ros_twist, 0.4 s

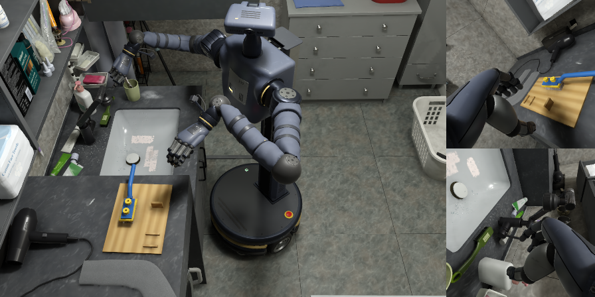R 444 -526 1021, 53 -38 -76, 58 81 0, 35, tips 15 12 125, 15 81 125, 6 43 74, -10 40 66, -22 40 58. L 503 189 1202, 46 7 -89, -87 -15 -46, 66, tips 15 -6 124, 21 -87 125, 4 -87 125, -13 -87 122, -27 -89 109. Base. Camera 871 1036 2323, -35 -54 -77, -82 57 -3

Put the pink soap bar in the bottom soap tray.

right_twist: {linear: {x: -0.001, y: 0.005, z: 0.001}, angular: {x: 0.00, y: 0.00, z: 0.00}}
right_gripper: {position: 0.035}
right_thumb: {thumb_x: 0.000, thumb_y: 0.000, thumb_z: 0.000}
right_index: {index_x: 0.000, index_y: 0.000, index_z: 0.000}
right_middle: {middle_x: 0.000, middle_y: 0.000, middle_z: 0.000}
right_ring: {ring_x: 0.000, ring_y: 0.000, ring_z: 0.000}
right_little: {little_x: 0.002, little_y: -0.003, little_z: 0.002}
left_twist: {linear: {x: 0.000, y: 0.000, z: 0.000}, angular: {x: 0.00, y: 0.00, z: 0.00}}
left_gripper: {position: 0.066}
left_thumb: {thumb_x: 0.000, thumb_y: 0.000, thumb_z: 0.000}
left_index: {index_x: 0.000, index_y: 0.000, index_z: 0.000}
left_middle: {middle_x: 0.000, middle_y: 0.000, middle_z: 0.000}
left_ring: {ring_x: 0.000, ring_y: 0.000, ring_z: 0.000}
left_little: {little_x: 0.000, little_y: 0.000, little_z: 0.000}
cmd_vel: {linear: {x: 0.000, y: 0.000}, angular: {z: 0.000}}
